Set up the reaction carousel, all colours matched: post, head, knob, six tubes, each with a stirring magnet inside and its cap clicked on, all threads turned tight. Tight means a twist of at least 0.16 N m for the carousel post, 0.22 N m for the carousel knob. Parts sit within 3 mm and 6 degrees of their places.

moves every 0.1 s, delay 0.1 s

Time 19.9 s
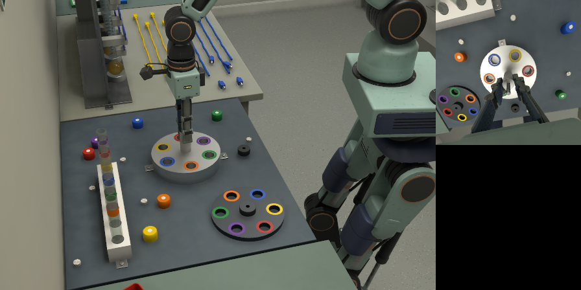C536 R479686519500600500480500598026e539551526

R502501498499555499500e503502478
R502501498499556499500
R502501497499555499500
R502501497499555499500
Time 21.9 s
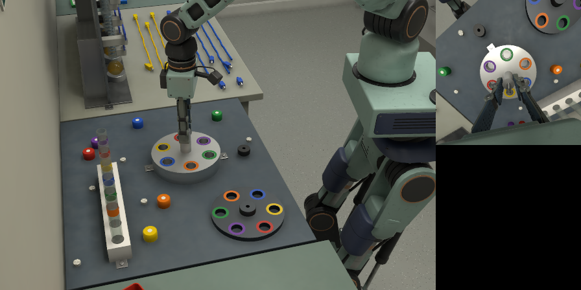C536 R479686520499600501491501400026e543562492

hold
hold
R501500500500488500500
R500500500500465501500
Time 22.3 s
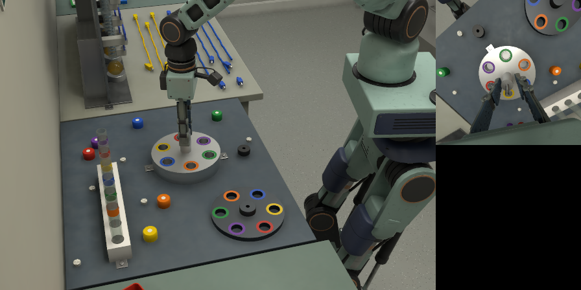C536 R479687519500600500492500400037e542562492

R500500501500449501500
R500500501500445500500
R500499500500444500500
R500499500499446501500
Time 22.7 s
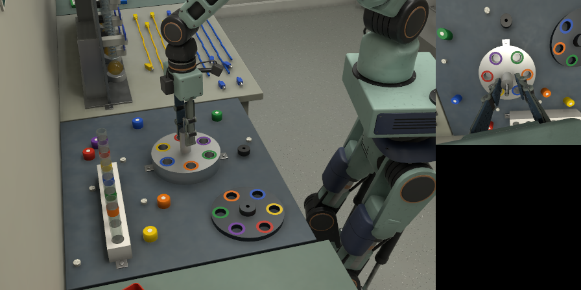C536 R479687519500600500555500416037e542558498

R500500500499445501500
R500500500500445500500
R500500500500443500500
R500499500500445501500
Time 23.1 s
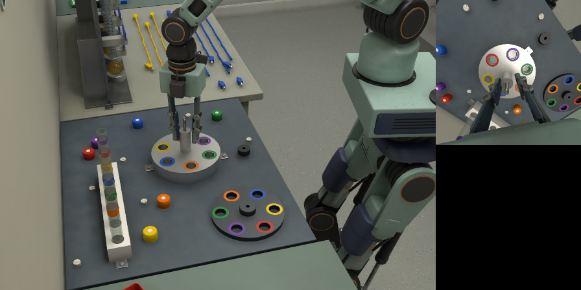C536 R479687519500600500599500484037e541555507

R500499501500445501500
R500500500500444500500
R499500500499445500500
R500500500499445500500
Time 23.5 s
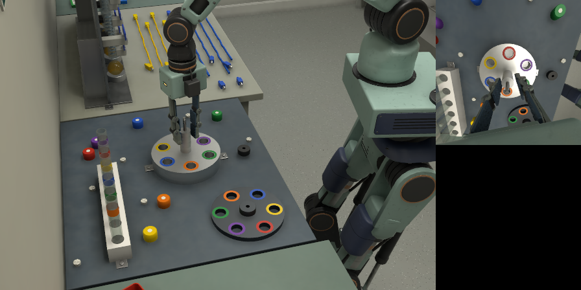C536 R479687519500600500578500563037e540552515

R500500501500444501500
R500500500500445501500
R500500500500445500500
R500500501500444500500
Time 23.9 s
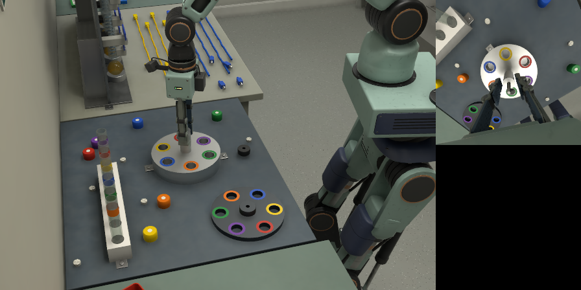C536 R479687519500600500506500600037e539551524

R500500501500446500500
R500500500500445500500
R500500500500444500500
R501500500500446500500
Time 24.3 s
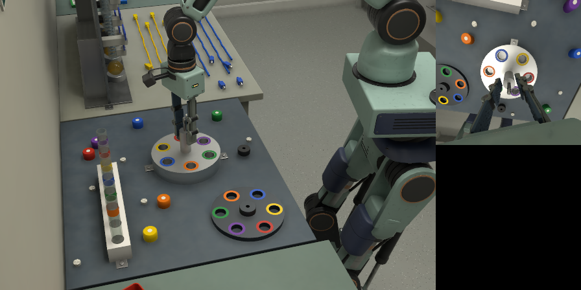C536 R479687519500600500429500571037e538552532

R501500500500445500500
R500500500500445500500
R499500501500445500500
R500500501500446500500
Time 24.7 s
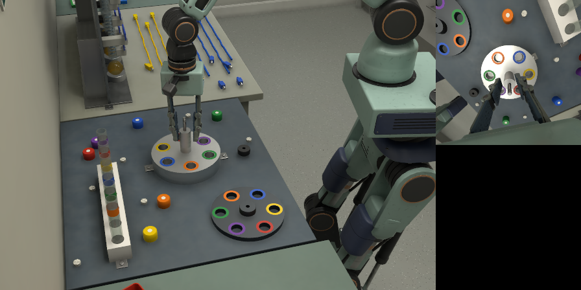C536 R479687519500600500400500494037e537553540

R500500500500445500500
R500501500499444500500
R500500500500444500500
R500500500500444500500
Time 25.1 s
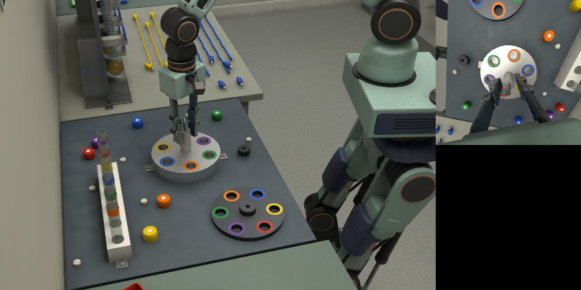C536 R479687519500600500436500423037e536555549

R500500500500445500500
R500501501500446500500
R500500500500458500500
R500500500499479500500
